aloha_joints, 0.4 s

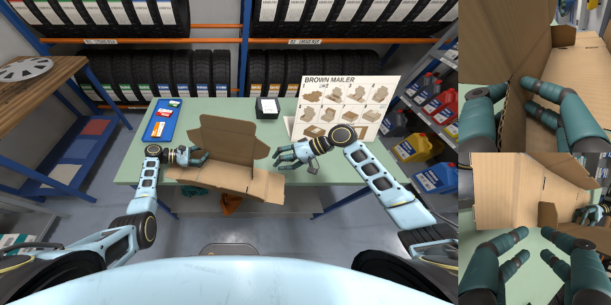R joints 12 49 -17 105 88 -80 -65, 435 -195 978, 5 67 -74, 4 74 67, 15, tips 19 -15 131, 19 16 131, -19 16 131, -19 -15 131. L joints 18 2 11 64 73 -92 -19, 501 95 911, 12 -96 -27, -98 -7 -18, 0, tips 19 -10 121, 19 -22 130, -19 -18 129, -19 -7 122. Torso joints 800. Base. Head 0 55. Camera 123 -1 1490, 57 0 -82, 0 -100 0
[0.319, 0.038, 0.189, 1.120, 1.269, -1.601, -0.330, 0.00, 0.019, -0.010, 0.121, 0.019, -0.022, 0.130, -0.019, -0.018, 0.129, -0.019, -0.007, 0.122, 0.213, 0.851, -0.291, 1.829, 1.544, -1.392, -1.127, 0.13, 0.019, -0.015, 0.131, 0.019, 0.016, 0.131, -0.019, 0.016, 0.131, -0.019, -0.015, 0.131, 0.800, 0.000, 0.000, 0.000, -0.002, 0.959]

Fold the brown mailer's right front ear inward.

[0.326, 0.035, 0.191, 1.092, 1.273, -1.598, -0.345, 0.00, 0.019, -0.017, 0.116, 0.019, 0.003, 0.118, -0.019, 0.008, 0.116, -0.019, -0.024, 0.110, 0.207, 0.881, -0.263, 1.794, 1.587, -1.428, -1.195, 0.13, 0.019, -0.015, 0.131, 0.019, 0.016, 0.132, -0.019, 0.015, 0.131, -0.019, -0.015, 0.131, 0.800, 0.000, 0.000, 0.000, -0.002, 0.959]
